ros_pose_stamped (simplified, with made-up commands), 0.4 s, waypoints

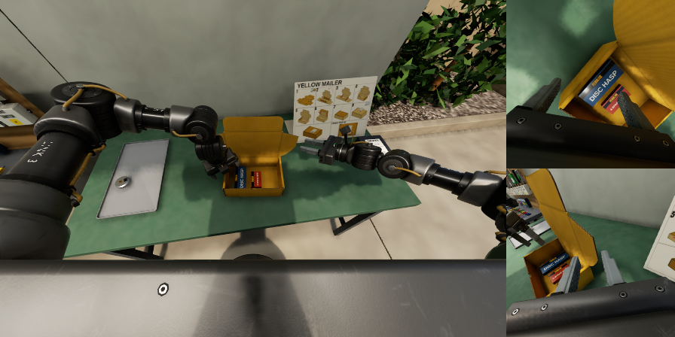R 576 -211 191, 53 79 -31, 83 -56 0, 36. L 505 111 117, 26 -6 -96, 49 -85 19, 96. Base. Head 0 56. Camera 122 -1 699, 56 0 -83, 0 -100 0
right_pose: {position: {x: 0.5762, y: -0.2110, z: 0.1909}, orientation: {x: -0.714, y: -0.382, z: -0.519, w: 0.274}}
right_gripper: {position: 0.0360}
left_pose: {position: {x: 0.5049, y: 0.1114, z: 0.1171}, orientation: {x: 0.955, y: 0.264, z: 0.115, w: 0.066}}
left_gripper: {position: 0.0956}
base: {forward: 0.0000, left: 0.0000, turn_left: 0.000}
head: {pan: -0.001, tilt: 0.978}

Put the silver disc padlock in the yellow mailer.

right_pose: {position: {x: 0.5759, y: -0.2108, z: 0.1916}, orientation: {x: -0.714, y: -0.382, z: -0.519, w: 0.273}}
left_pose: {position: {x: 0.4908, y: 0.2140, z: 0.1171}, orientation: {x: 0.839, y: 0.519, z: 0.093, w: 0.131}}
left_gripper: {position: 0.0964}
base: {forward: -0.0001, left: 0.0000, turn_left: 0.000}
